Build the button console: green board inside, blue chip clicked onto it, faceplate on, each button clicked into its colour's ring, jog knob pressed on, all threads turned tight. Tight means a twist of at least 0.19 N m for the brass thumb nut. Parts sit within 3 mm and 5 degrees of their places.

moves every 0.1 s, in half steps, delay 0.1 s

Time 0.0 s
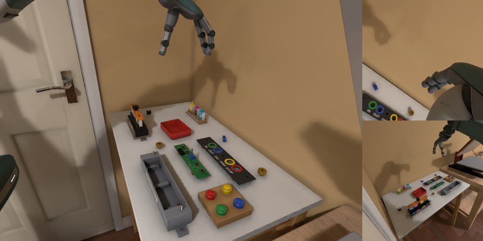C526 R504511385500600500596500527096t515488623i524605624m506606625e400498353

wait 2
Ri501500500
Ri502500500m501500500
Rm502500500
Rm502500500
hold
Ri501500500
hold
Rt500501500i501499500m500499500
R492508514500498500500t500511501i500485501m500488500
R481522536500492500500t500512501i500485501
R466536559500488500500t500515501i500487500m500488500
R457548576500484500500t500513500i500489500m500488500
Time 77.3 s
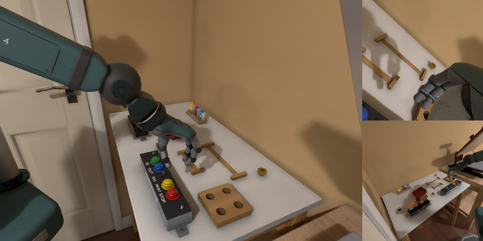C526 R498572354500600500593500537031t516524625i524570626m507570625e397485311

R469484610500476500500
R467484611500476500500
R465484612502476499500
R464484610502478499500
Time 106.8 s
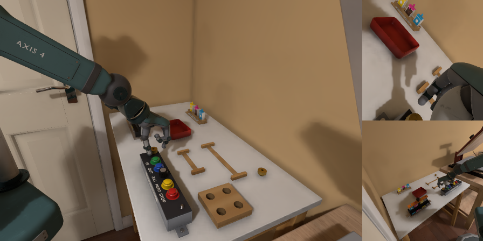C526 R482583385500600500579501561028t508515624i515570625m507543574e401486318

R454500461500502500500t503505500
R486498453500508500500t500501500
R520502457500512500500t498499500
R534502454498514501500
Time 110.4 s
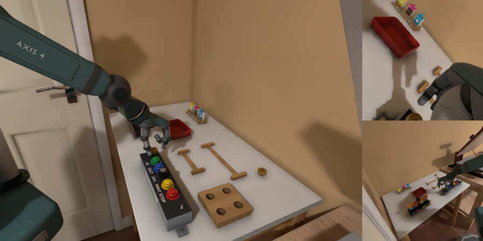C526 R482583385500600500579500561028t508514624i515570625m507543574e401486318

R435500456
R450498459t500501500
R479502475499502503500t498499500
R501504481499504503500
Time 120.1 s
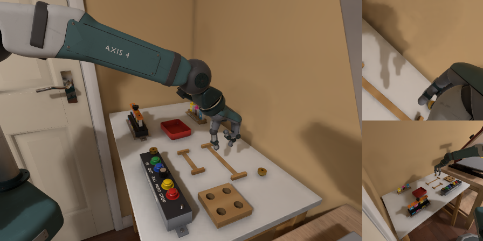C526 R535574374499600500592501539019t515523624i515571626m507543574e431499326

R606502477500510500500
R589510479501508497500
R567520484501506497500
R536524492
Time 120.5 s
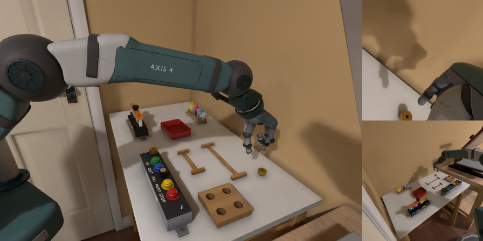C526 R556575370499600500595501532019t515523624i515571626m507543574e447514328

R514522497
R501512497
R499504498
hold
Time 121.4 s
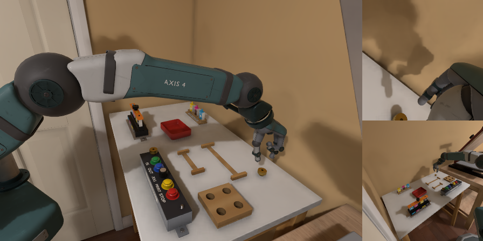C526 R561581369500600500595500531019t515523624i515571626m507543574e451519328

R500538500
R500536500
R499530498
R500526500
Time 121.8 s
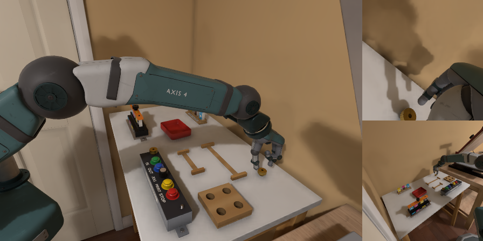C526 R561588369500600500595500531019t515523624i515571626m507543574e452520329

R500522500
R500516500
R499510498
hold
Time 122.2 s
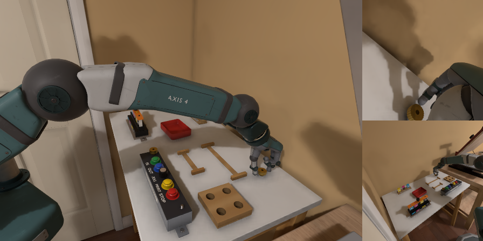C526 R561593369500600500595500531019t515523624i515571626m507543574e453521329

hold
hold
Rt500504500i500494500
hold
Rt500504500i500493500
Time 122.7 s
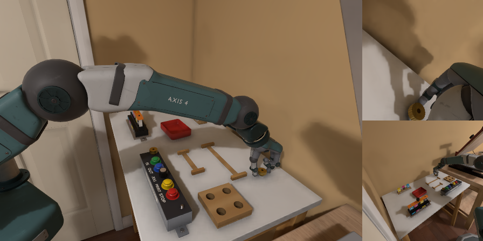C526 R561593368500600500595500531016t515525624i515568626m507543574e453521329

Rt500504500i501493500
Rt500504500i501493500
Rt500501500i500497499
R500500500t501507498i501492497m500500499
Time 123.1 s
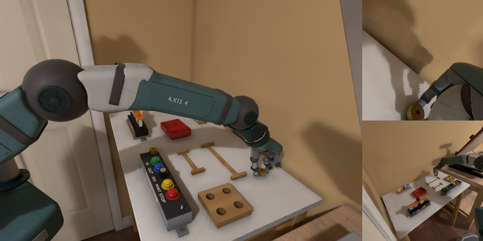C526 R561593368500600500595500531011t515527625i516563627m507543574e453521329

Rt501514496i502487495m500500497
Rt501517495i502485495
Rm500500497
R500480500t501517495i502484495m500500497
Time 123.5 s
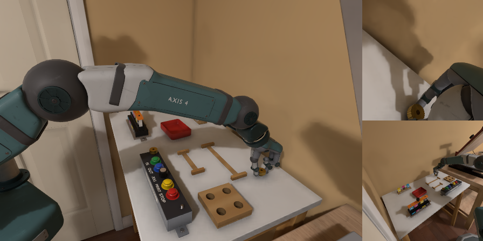C526 R561593369500600500595500531010t515528624i515562625m507543572e453521329

R500444500m500500497
R491416496m500500497
R476408486
R454430470500502500500m500500497
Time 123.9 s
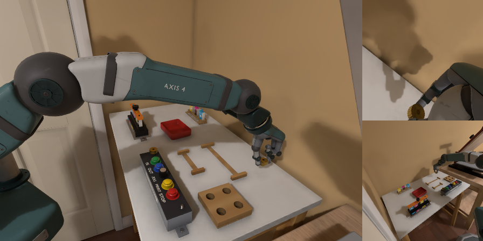C526 R560581368500600500595500531010t515529624i515562626m507544568e451518328

R433458457500504500500
R419482446
R414492442499504503500m500500497
R414496442499506503500
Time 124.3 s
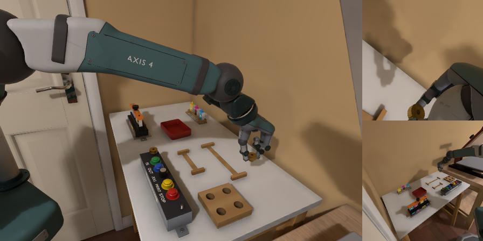C526 R546574359501600500596499529010t515529624i515562626m507544566e439504323

R415496444501506502500
R413496445500506500500m500501498
R413496445498506501500
R414496442499506503500
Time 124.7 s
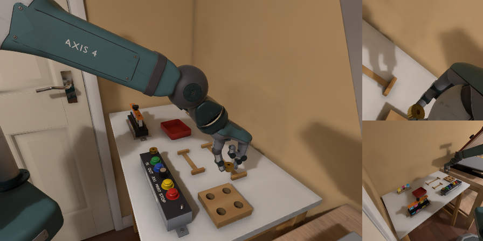C526 R528573347501600500597499525010t515529624i515562626m507544563e422492316

R416496441499508503500
R420496445499508503500
R428496450498508501500
R439496458500506500500
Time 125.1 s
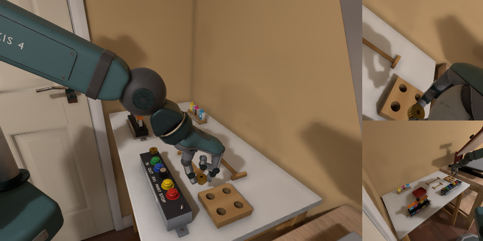C526 R511572336500600500598500520010t515529624i515562626m507545562e406486311

R449496464498506501500
R466498475499504503500
R484500488
hold
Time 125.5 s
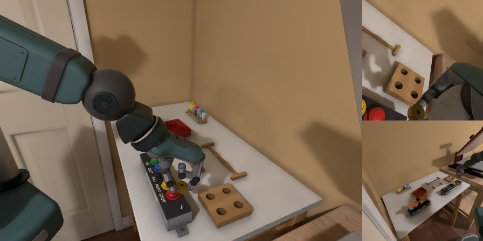C526 R502572330500600500599500516010t515529624i515562626m507545562e394484308

hold
hold
R502506499
R502512499
R502522499
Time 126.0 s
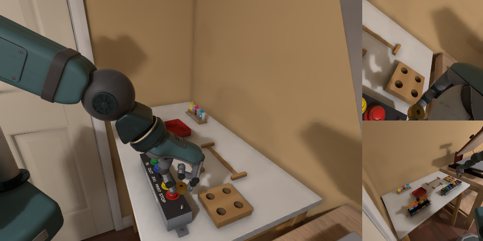C526 R502572330500600500599500516010t515529624i515562626m507545562e394484308

R500526500
R500528500
R500526500
R499522498
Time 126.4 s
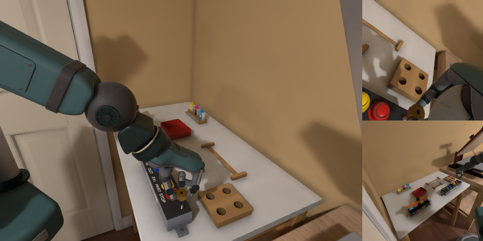C526 R502577330500600500599500516010t515529624i515562626m507545562e397484309

R499518498
R500514500
R500510500
R500506500
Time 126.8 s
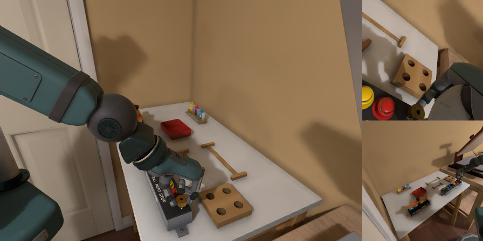C526 R502581330500600500599500516010t515529624i515562626m507545562e399485309

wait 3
Rt501508498i501491497
Rt501500500i500499500
Rt500498500i500502500
R496498500t500496500i500504500
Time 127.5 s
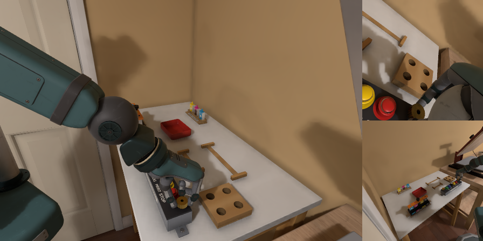C526 R502582330500600500599500516011t515528624i515563626m507545562e399485309

R480498497t500493500i500508499m500500502
R467498493t500495500i500507499m500499507
R475498475500506500500t500498500i500504499m500498508
R497500461500510500500i501496499m499498508
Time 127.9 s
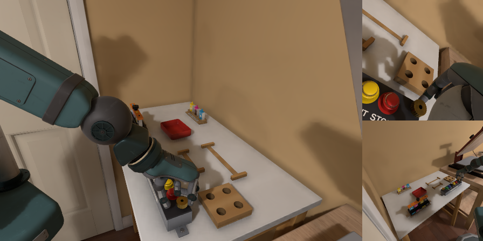C526 R499582329500600500599500516023t515523624i514576626m507544565e396484308

R535500472i501491499m499500505
R561500499i501494499m499501504
R548502526500494500500i500497500m500501502
R514500542500490500500
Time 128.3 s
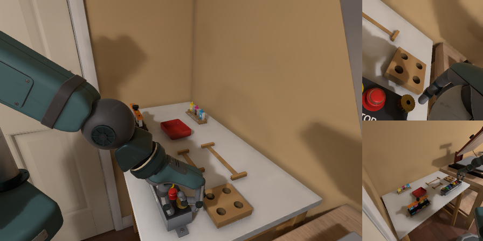C526 R504582325500600500599500512020t515523624i515572625m506543573e400485309

R494496551499488498500t501501500
R487498552502488499500t507504500
R464500531t509509500
R439500501t506510499m500500501
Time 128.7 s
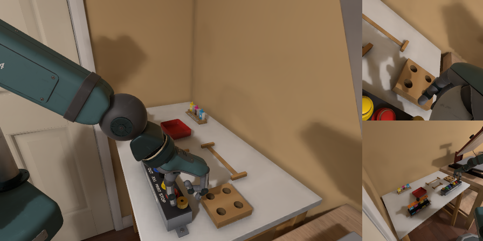C526 R505582334500600500598500520025t513517625i515571625m506543574e402485310

R451498472500504500500t501502500
R484500458500510500500t499500500
R507502451500512500500t498498500
R513502441501514502500
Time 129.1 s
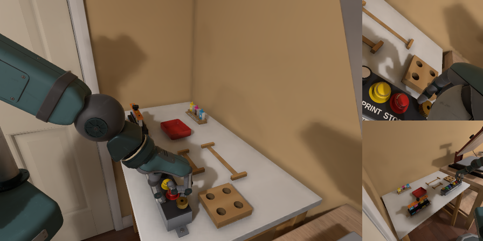C526 R497582332501600500598499518019t517525624i517573626m506543574e394484308

R534502459t499499500i499490499
R560500493i499490499
R549502523498494501500i499498500
R515500540500490500500
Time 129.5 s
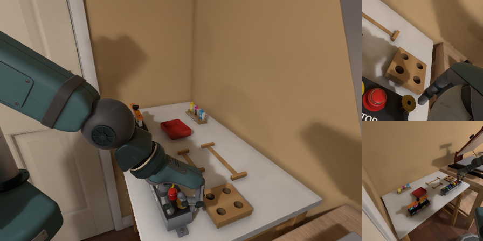C526 R504582325500600500599500512019t516523624i515570625m506543574e400485309

R494498551501488497500i500501500
R487500552501488497500t506504500
R464500531500492500500t508509500
R439500501t505509499
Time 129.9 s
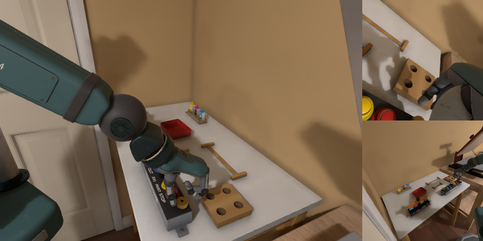C526 R505582334500600500598500520025t513517625i515570625m506543574e402485310

R450498475502504499500t501502500
R484500458500510500500t499500500
R506502449501514502500
R513502441501514502500t499499500
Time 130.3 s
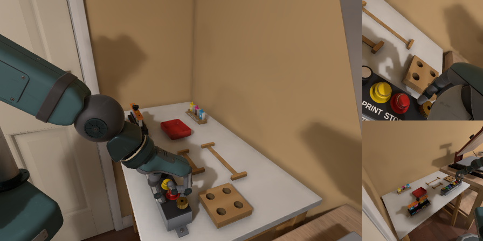C526 R497582332501600500598499519019t516524624i517572626m506543574e394484308

R536502458500510500500i498490499
R561500492i500490499
R549502523498496501500i500498500
R515500540498490501500
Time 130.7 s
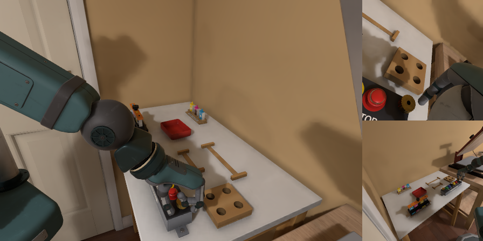C526 R504582325500600500599500512018t515524624i515570625m506543574e400485309

R491498550499488498500i500501500
R486500553500488500500i500501500
R464500533502492499500t509508500
R440500503t506509499
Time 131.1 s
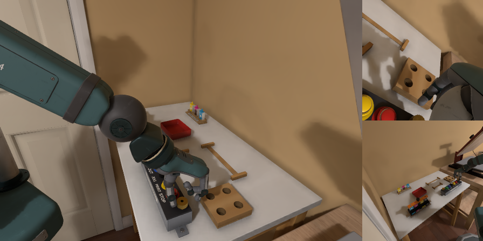C526 R505582334500600499598501520025t512517625i515570625m506543574e402485310

R452498474502504499500t501502500
R485498456500510500500t499500500
R508502448501514502500
R513502441501514502500
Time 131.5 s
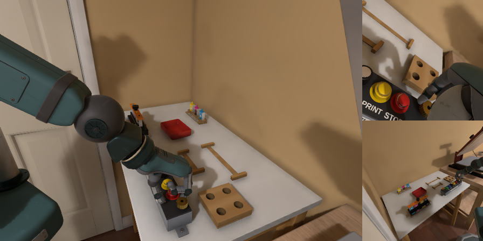C526 R497582332501600500598499518020t516524624i517574626m506543574e395484308

R535502460i498489499
R561500494i500491499
R549502523498496501500i500498500
R515500540500490500500
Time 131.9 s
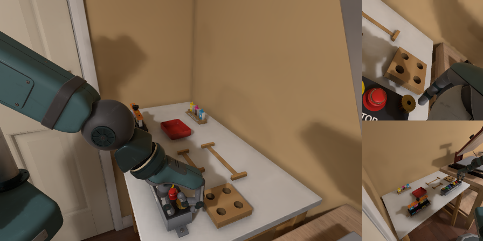C526 R504582325500600500599500512018t516524624i515570625m506543574e400485309

R494498551499488498500
R487500552500488500500
R464500531t509509500
R440498503502498499500t506509499
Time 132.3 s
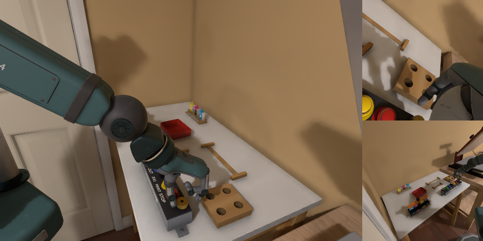C526 R505582334499600499598501520025t512517625i515570625m506543574e403485310

R450498475501504497500t501503500
R482500458500510500500t499500500
R506502449501514502500
R513502441501514502500t499499500i499497499
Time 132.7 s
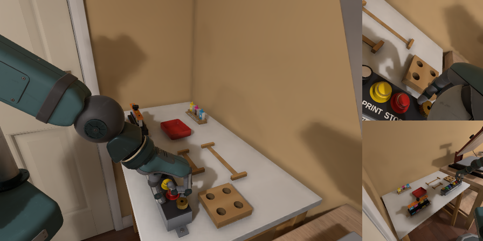C526 R497582332501600500598499518019t516525624i517573626m506543574e395484308

R536502458i498489499
R560500493i500490499
R549502523498496501500i499498500
R515502540500490500500
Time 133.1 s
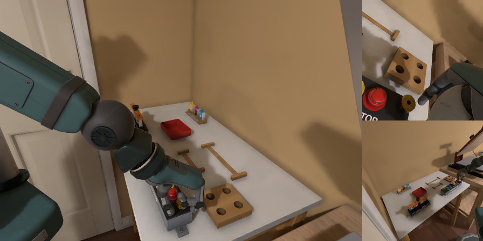C526 R506582326500600500599500512018t516524624i515569625m506543574e403485309

R494498551499488498500i500501500
R487500552500488500500t506503500i500501500
R465500532502492499500t508508500
R439500501502498499500t505509499
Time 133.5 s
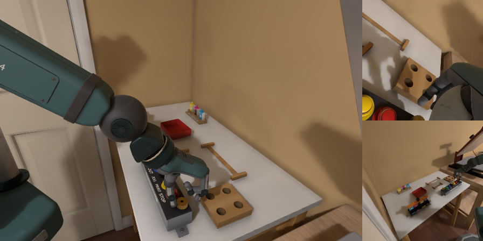C526 R505583334499600499598501520025t512517625i515570625m506543574e403485310

R449498473502504499500t501502500
R483500457500510500500
R509502450501514502500t499499500
R508502439501514502500t499499500i499498499
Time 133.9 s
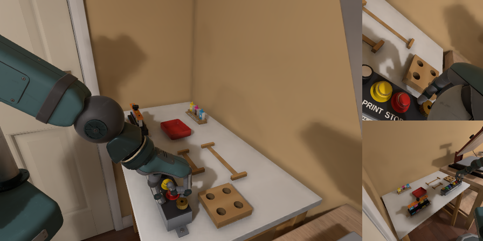C526 R497582332501600500598499518019t516524624i517573626m506543574e395484308

R501502452500510500500i498489499
Ri499489499
Ri499497500
Ri500501500
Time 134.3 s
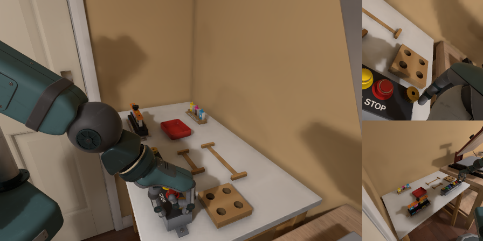C526 R498583324501600500599499512018t516523624i515570625m506543574e395484308

hold
Ri500501500
R520500503
R552500508
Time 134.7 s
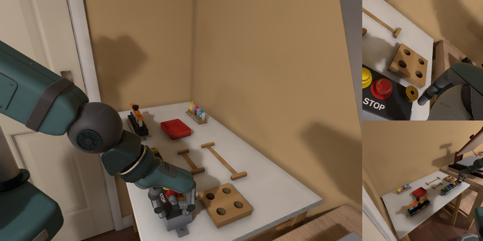C526 R498583324501600500599499511019t515523624i515570625m506543575e395484308

R557500521498496501500
R529500537498492501500
R499498548500488500500
R491498555502488499500
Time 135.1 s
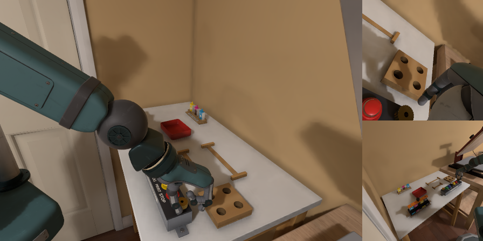C526 R506583327499600500599501514020t512522624i515570625m506543575e403485309

R476500545502490499500t508506500
R449500519t507510499
R441498487500500500500t503505500
R467498464500508500500t500501500
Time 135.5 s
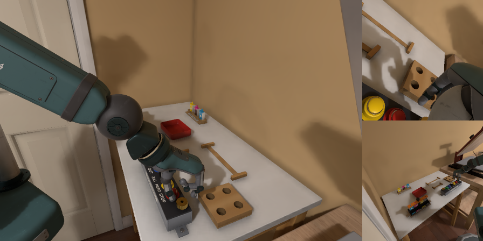C526 R501583335500600500598500521019t516523624i515570625m506543575e399485310

R499500453500512500500t499499500
R510502442501514502500
R524502444501512502500t499499500i498493499
R551502472i499488498
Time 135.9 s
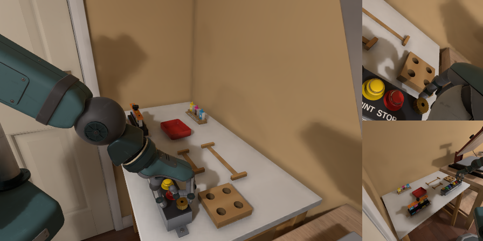C526 R498582328500600500599500515023t516524624i516580626m506543575e395484308

R560500511500500500500i500495499
R532502533500492500500i500499500
R500498546500488500500i500501501
R491498555499488498500
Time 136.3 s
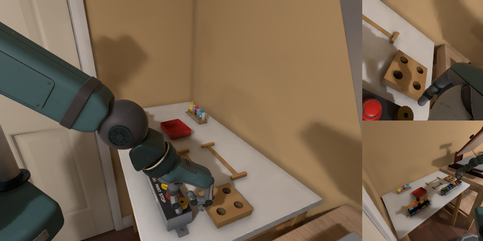C526 R506583327499600500599501514020t512522624i515569625m506543574e403485309

R478500544502490499500t508505500
R449500519t508510500
R441498487500500500500t503506500
R467498464500508500500t500501500
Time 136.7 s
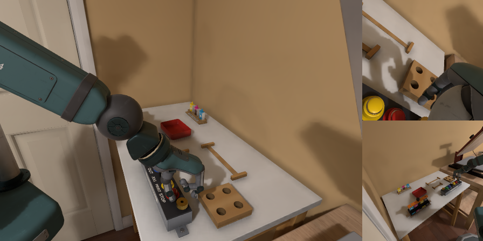C526 R501583335500600500598500521020t516522625i515571626m506543574e399485310

R499500453500512500500
R510502442500514500500t498499500
R523502446501512502500t499499500i499493499
R550502475i499488498
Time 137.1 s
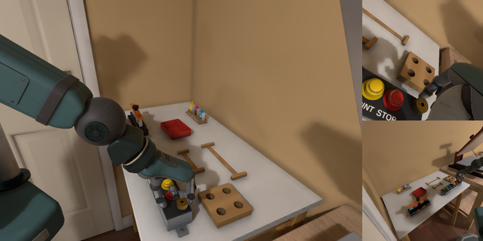C526 R498582328501600500599499515023t516524625i516580627m506543574e395484308

R560500511498500501500i500495499
R533502532500492500500i499499500
R500498546499488498500i500501500
R491498555499488498500
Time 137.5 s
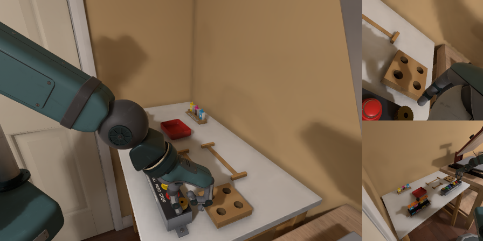C526 R506583328499600500599501514020t512521625i515569625m506543574e403485309

R476500545500490500500t508506500
R449500519t508510499
R441498487502502499500t503505499
R467498464502508499500t500501499
